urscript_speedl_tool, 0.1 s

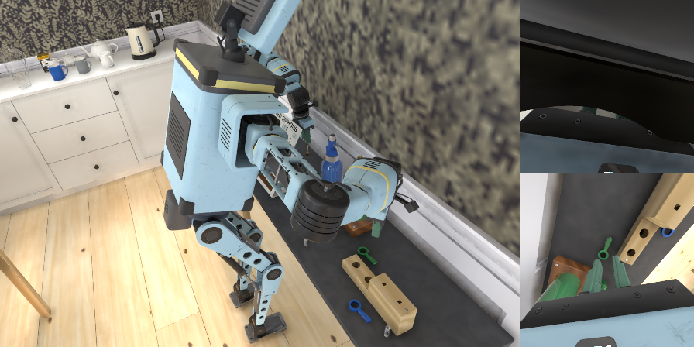R 256 797 728, 0 100 -1, -46 -1 -89, 20. L 111 854 1341, 13 99 7, 39 1 -92, 25. Base. Camera 941, -7 61 79, 99 11 0

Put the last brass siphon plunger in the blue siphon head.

speedl(in_tool([0.000, 0.000, 0.000, 0.00, 0.00, 0.00]), a=5) # right
rq_move(208) # right
speedl(in_tool([-0.006, 0.010, 0.041, 0.00, 0.00, 0.00]), a=5) # left
rq_move(196) # left
set_base([0.000, 0.000, 0.00])
